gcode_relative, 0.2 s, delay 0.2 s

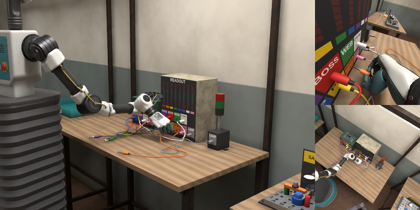R 528 -510 882, 40 -11 -91, -26 -96 0, 3, tips 19 33 107, 18 57 108, 7 46 62, -10 43 56, -22 42 51. Base. Camera -990 -1556 1435, 79 58 -21, 59 -80 0

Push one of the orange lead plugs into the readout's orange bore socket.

G91 G1 X1.2 Y2.2 Z0.8 A0.0 B0.0 C0.0 S0.0
